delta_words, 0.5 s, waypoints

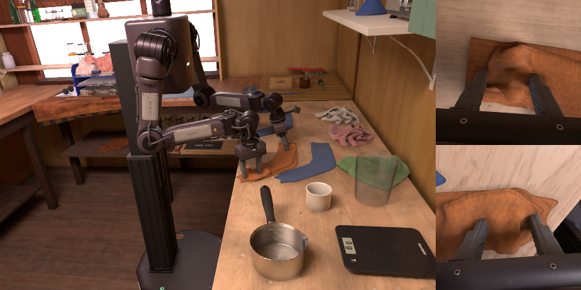R 82 618 1076, 0 100 0, -90 0 -43, 52. L 256 616 1296, 26 96 -3, -12 0 -99, 52. Base. Camera 1514, -3 42 91, 100 7 0

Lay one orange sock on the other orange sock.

R left 4 down 2 near 2 tipaway 0 open 8 L right 1 down 2 away 5 tipleft 1 open 8 B500500500
